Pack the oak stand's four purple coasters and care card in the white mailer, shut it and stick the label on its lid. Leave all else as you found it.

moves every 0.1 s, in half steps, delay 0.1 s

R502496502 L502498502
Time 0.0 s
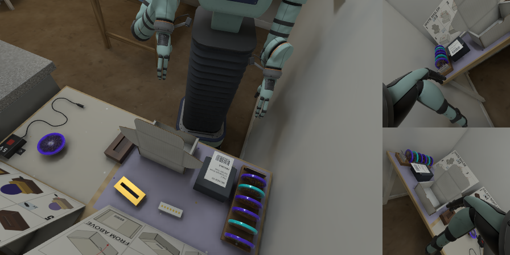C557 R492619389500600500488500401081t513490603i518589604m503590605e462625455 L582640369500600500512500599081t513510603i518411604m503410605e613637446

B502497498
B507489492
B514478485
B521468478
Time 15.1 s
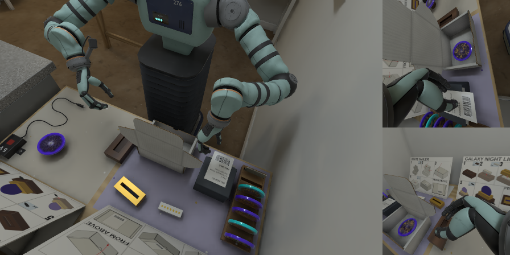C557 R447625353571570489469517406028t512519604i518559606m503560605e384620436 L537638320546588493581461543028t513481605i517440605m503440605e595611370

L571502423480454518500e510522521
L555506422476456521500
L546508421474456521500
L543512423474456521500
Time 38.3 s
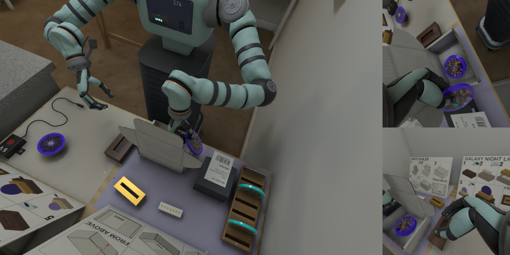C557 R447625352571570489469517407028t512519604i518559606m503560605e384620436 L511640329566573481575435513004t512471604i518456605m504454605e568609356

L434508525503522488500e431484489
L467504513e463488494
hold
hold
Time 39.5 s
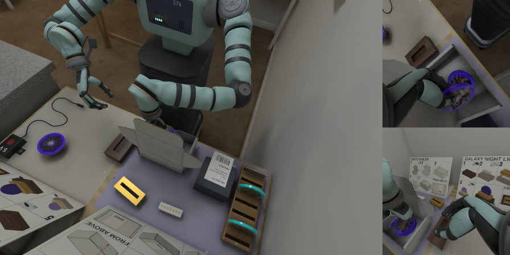C557 R447625353571570489469517407028t512519604i518559606m503560605e384620436 L496650334569566471568427498004t512471604i519456605m504454605e552612355

L500524504
L502516502
Le495514507
Lt505480492
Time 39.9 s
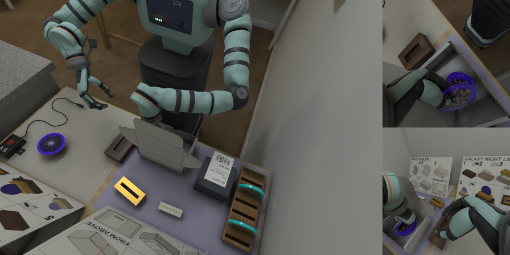C557 R447625353571570489469517407028t512519604i518559606m503560605e384620436 L496656333569566471568427499004t512471604i519456605m504454605e552616357

hold
hold
hold
hold
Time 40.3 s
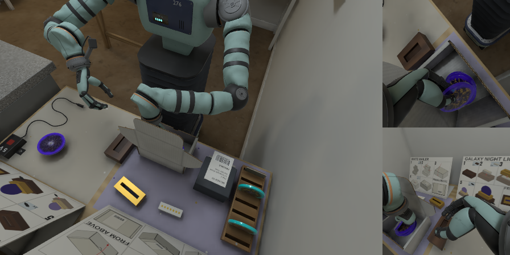C557 R447625353571570489469517407028t512519604i518559606m503560605e384620436 L496656333569566471568427499004t514471605i519456605m504455605e552617358

L502496502
hold
hold
L500500502t502484494i498509496m500505497
L496504500t501495499i499503499m500502499
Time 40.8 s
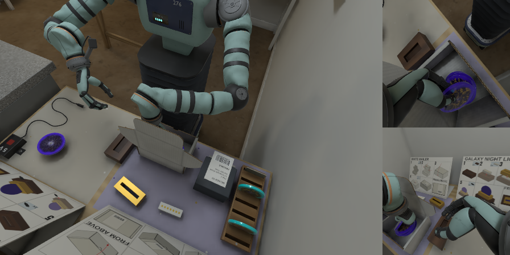C557 R447625353571570489469517407028t512519604i518559606m503560605e384620436 L496656333569566471569427499004t514471605i519455605m504455605e552617358

L494504501t500501500i500499500m500499500
L494504503t500501500i501499500m500499500
L496504502500498502500t500502500i501499500m500498500
L496504502501498506500t500502500i500498500m500498500
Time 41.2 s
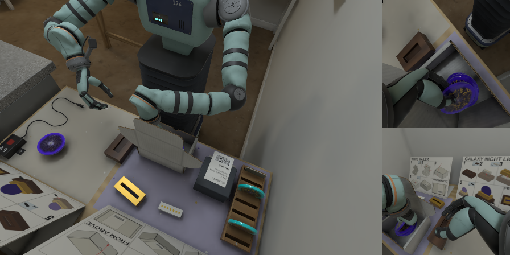C557 R447625353571570489469517407028t512519604i518559606m503560605e384620436 L495658333569566471568427499007t514473605i519453605m504453605e551618358

L494504503498496520500t500505500i500493500m500493500
L492502505497492534500t500509500i500488500m500488500
L494498505499488546500t499506500i499489500m500488500
L498488504499486548500m499491500
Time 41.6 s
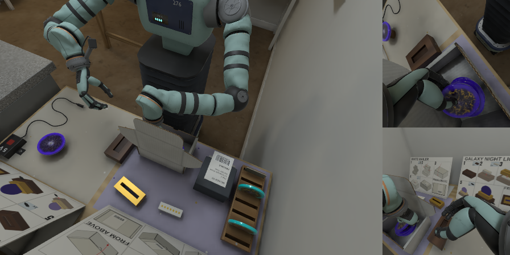C557 R447625353571570489469517406028t512519604i518559606m503560605e384620436 L493660334557578474581441503022t513479605i519445605m504444605e554622361

L513448507499490530500
L533410507499494512500
L566416493500486502500m500501500e553454487
L594442479502478498500m500502500e570460499
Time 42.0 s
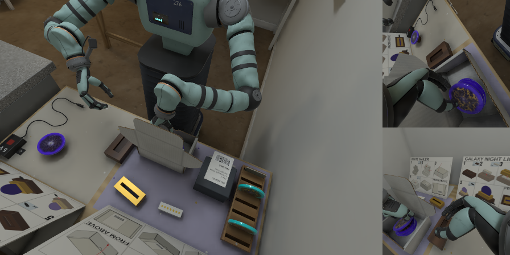C557 R447625353571570489469517406028t512519604i518559606m503560605e384620436 L497648334542587477591459510030t513481605i518440605m503438605e565621362

L612464471502474498500m500503500e582464512
L619476466502472498500e585470522
L619480466500470498500e579474528
L617484466498468500500e576478535
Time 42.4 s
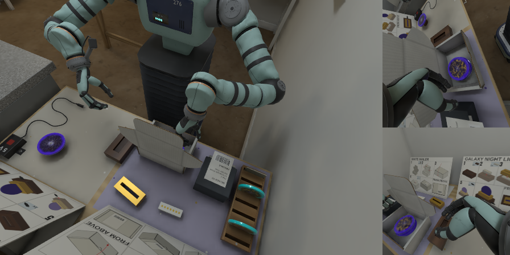C557 R447625353571570489469517406028t512519604i518559606m503560605e384620436 L521641328546588486587458528028t513481605i518440605m503440605e583614364

L619490466495464507500e577486547
L617496468489460513500e574498561
L608504475484458520500e565512570
L597512480480458524500e554528577
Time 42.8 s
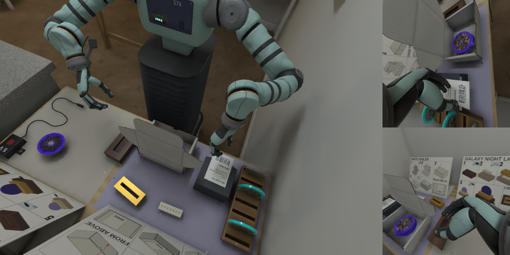C557 R447625352571570489469517406028t512519604i518559606m503560605e384620436 L547640320541591494578468553028t513481605i518440605m503441605e601611375

L583520484479460526500
L575522486477460528500
L571524489475462529500
L569526489475462529500e502564576
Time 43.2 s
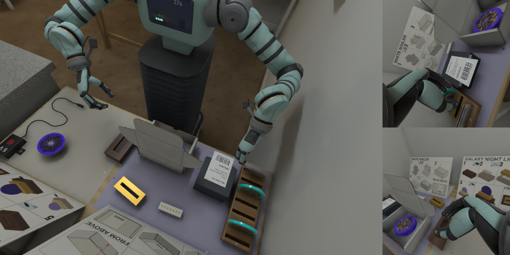C557 R447625353571570489469517406028t512519604i518559606m503560605e384620436 L565644316523597489562494578028t513481605i518440605m503441605e611618393

L565530489479464526500e488566565
L555536488482470520500
L533544489487482511500
L511546491
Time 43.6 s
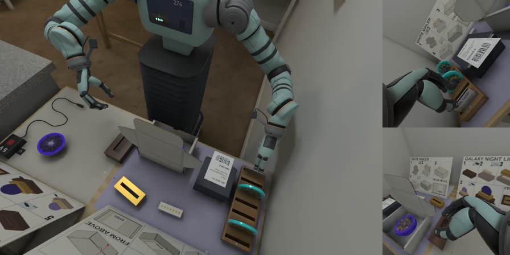C557 R447625353571570489469517407028t512519604i518559606m503560605e384620436 L578652313509597479541516590028t513481605i518440605m503441605e610631407

L500530496498498500500
hold
hold
hold
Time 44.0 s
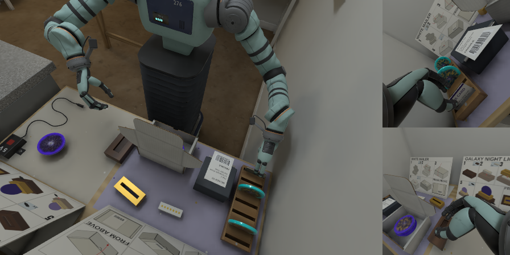C557 R447625352571570489469517407028t512519604i518559606m503560605e384620436 L579657311509597477539518590028t513481605i518440605m503441605e608635409

hold
L500496502
L500504500t500494500i500505500m500505500
L502518498
L502526496t500494500i500505500m500505500
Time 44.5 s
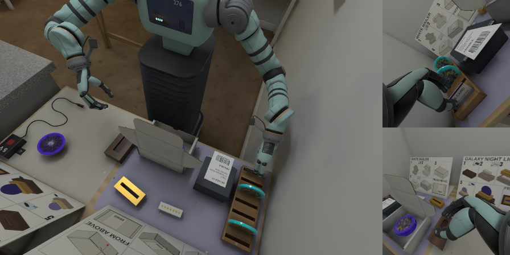C557 R447625353571570489469517407028t512519604i518559606m503560605e384620436 L579659311509597477539518590024t513479605i518442605m503443605e608635409

L501528494t500495500i500505500m500505500
L502522496t500495500i500505500m500505500
Lt500495500i500506500m500505500
Lt500494500i500506500m500505500
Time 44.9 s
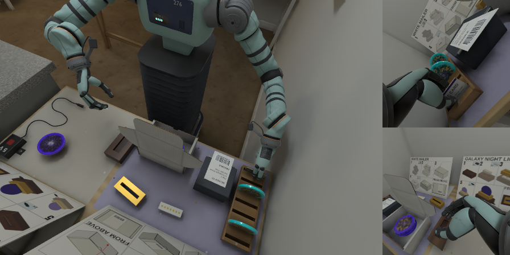C557 R447625352571570489469517407028t512519604i518559606m503560605e384620436 L579665310509597477539518590011t513473605i518448606m503449605e606637410

Lt500494500i500506500m500505500
Lt500494500i500506500m500506500
Lt500494500i500506500m500506500
Lt501492497i499505498m500503499
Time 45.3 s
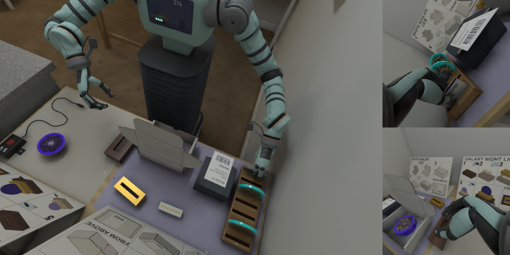C557 R447625353571570489469517407028t512519604i518559606m503560605e384620436 L579665310509597477539518590000t513467605i518455606m503454606e606637410

Lt502484493i499509495m501504497
Lt503478489i499511494m501505496
hold
L498484502t502479491i498514494m500508496
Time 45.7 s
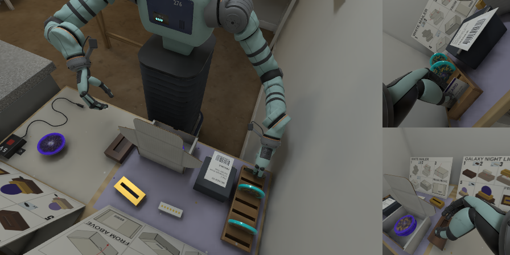C557 R447625353571570489469517407028t512519604i518559606m503560605e384620436 L579665310509597477539518590000t513465604i519456605m504455605e606637410

L498464502
L496438502
L494416505e518470480
L474410517e516470478
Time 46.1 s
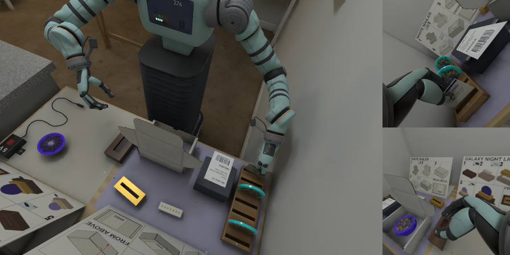C557 R447625353571570489469517407028t512519604i518559606m503560605e384620436 L579655310509597477539518590000t513466605i521458605m503455605e608634408

L439422534502502500500e510476479
L422444540507510493500
L419466532516524482500
L428484521521536474500t503477490i495511494
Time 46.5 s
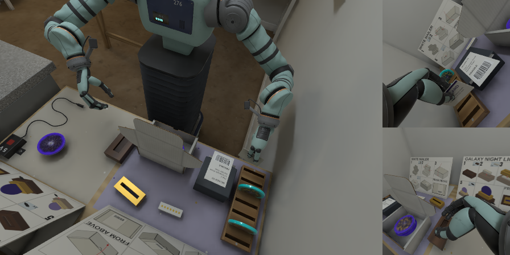C557 R447625353571570489469517407028t512519604i518559606m503560605e384620436 L566641316512597480545513589000t513467605i521459605m503455605e611628403

L441496514525540469500
L447500509525540469500e479456428
L449500509525540469500e467464427
L443502512525542469500e459470428
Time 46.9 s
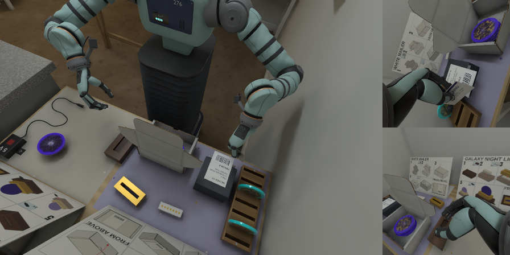C557 R447625352571570489469517407028t512519604i518559606m503560605e384620436 L554641319531595491568485572000t513467605i522459604m503455605e609617388

L431504515523542470500e444480427
L418504520519544470500t505477490i494511495e431490429
L404508526517546470500e419496432
L393510531514544475500e407502437
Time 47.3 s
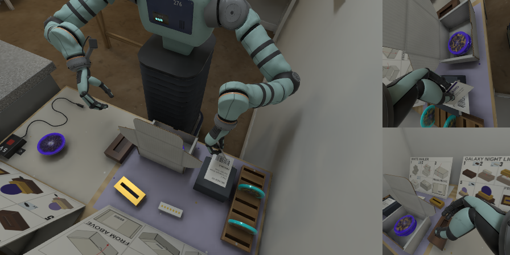C557 R447625352571570489469517407028t512519604i518559606m503560605e384620436 L538642323550586492580457542000t513467605i521459605m503455605e597612373

L387510533510542477500e398506444
L385512534506540479500e393508452
L385512534504538481500e388506463
L399510532504532483500e399504476
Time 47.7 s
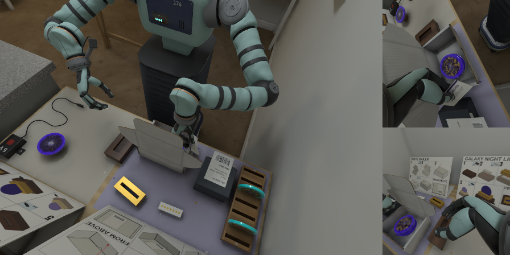C557 R447625353571570489469517407028t512519604i518559606m503560605e384620436 L514645329562576480579440513000t513466605i520458605m503456605e576613360

L424508526503526488500i496514493e420504486
L455504517501516494500e451506495
L483500508
L498496504500502502500i498513494
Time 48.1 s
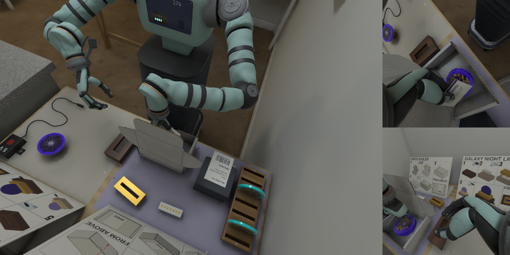C557 R447625353571570489469517407028t512519604i518559606m503560605e384620436 L499647333564571471574433499000t513466605i518457605m503456605e559613356

hold
hold
L500520502t505477489i502511495
L500542502
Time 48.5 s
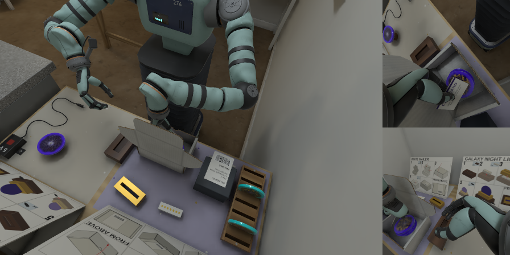C557 R447625353571570489469517407028t512519604i518559606m503560605e384620436 L499648333563572471575434499000t513466605i514457605m503458604e558613356

L502540502
L502530502t503479490i503515494m501504498
L500524502
L500518502t501480491
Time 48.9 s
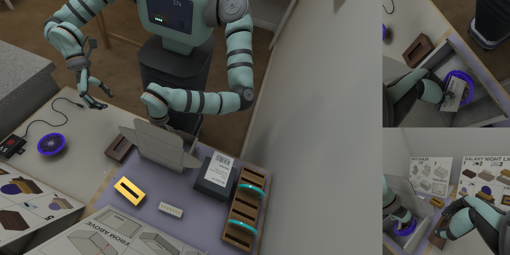C557 R447625353571570489469517407028t512519604i518559606m503560605e384620436 L499656333563572471575433499000t515464604i514455606m503458604e558619359

L502510502
hold
hold
hold
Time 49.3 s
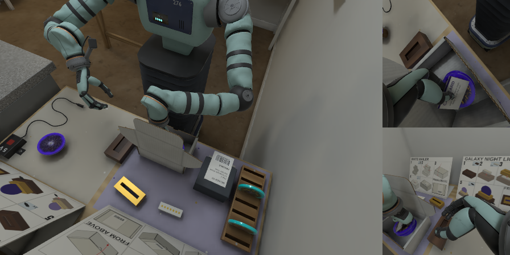C557 R447625353571570489469517407028t512519604i518559606m503560605e384620436 L499659333563572471575434498000t514464604i514455606m503456605e558621360

Rt501495500i500505500m500505500 L498500502t500490496i502509497m500503498
Rt501490500i500510500m500510500 L496504502t500501500i500501500m500501500
L494506503i499499500m500499500
L494504503t500501500i499498500m500499500
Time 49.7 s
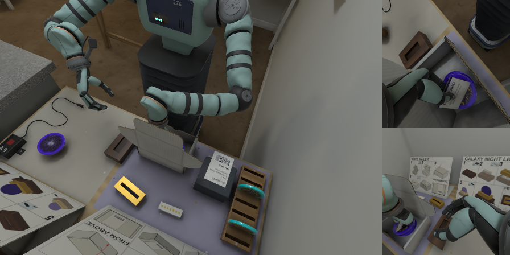C557 R447625353571570489469517407040t513513605i518566606m503566605e384620436 L498660333563572471575433499000t513466605i514455606m503455606e557621360

Rt500497500 L494504503500498504500t500501499i499497499m500498499
L492504503499496510500t500502499i499497499m500498499
L490504503498492524500t500509499i500492499m500492499e514528519
L490498503500488536500t500516500i501488500m500487500
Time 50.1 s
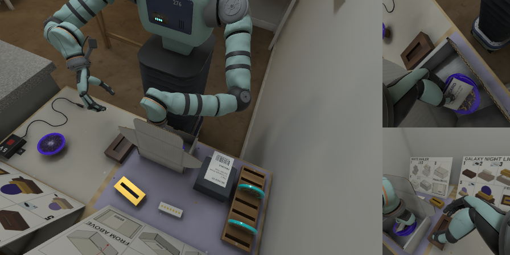C557 R447625353571570489469517407048t513509605i518569606m503570605e384620436 L496661333560575472578438500004t513468604i513452605m503452605e557623361

L499466506497488534500t500518500i502484500m500483500
L507430509499488528500t500515500i502486500m500487500
L507402513502484522500t500508500i503491500m501491500
L507388513508476517500
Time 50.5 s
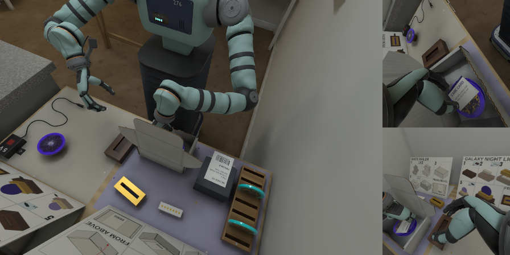C557 R447625353571570489469517406048t513509605i518569606m503570605e384620436 L496652335542588477591459509039t513487604i515435605m503435605e564625364

L503398510512466521500e514446475
L497414508517456526500e510460483
L495422509517452528500e513464487
R502498500 L495424509517454528500e515464490
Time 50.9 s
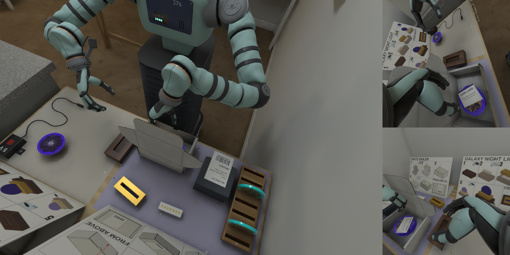C557 R447625353571570489469517407048t513509605i518569606m503570605e384620436 L495632337529595496591473532044t513489604i517433605m504432605e569614359

R507504485497504492500 L497426508517454528500e515464492
R513510467494508484500 L497426506517452528500e515466492
R519518448492512479500 L493430507517454528500e514468495
R524522437491514473500 L490430499515454529500e510472495
